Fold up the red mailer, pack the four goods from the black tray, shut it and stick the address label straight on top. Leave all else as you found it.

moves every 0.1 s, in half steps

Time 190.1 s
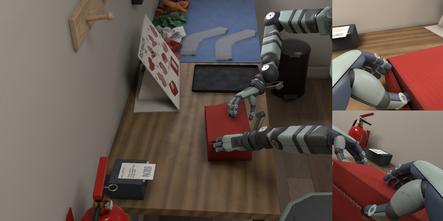C534 R558747598483576438409464481053t516507605i518572605m504573605r490576602e603702701 L542753567494572570600501507052t518491605i519426605m503425605r489424602e607688484

R504502499506500478500r499500501 Lt495505500
R506504498504500476500i500501500r499499501
R505506496505500471500t500498500i500502500m500502500r499500501
R503506498507500467500m500501500r499498501
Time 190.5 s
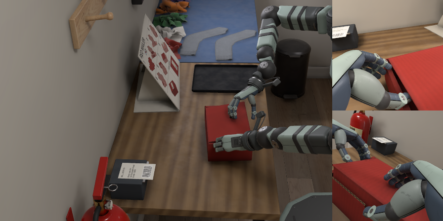C534 R559748598497580441404482480057t516505605i518574605m504574605r490579602e599695699 L542753567494572570600501507052t518491605i519426605m503425605r489424602e607688484

R503508498507500467500t499497500i500503500m500503500r499499501
R504512499505500471500t498497500
R504514499506498478500t497498500
R506510498503498485500r498496501e491498489 L506506498
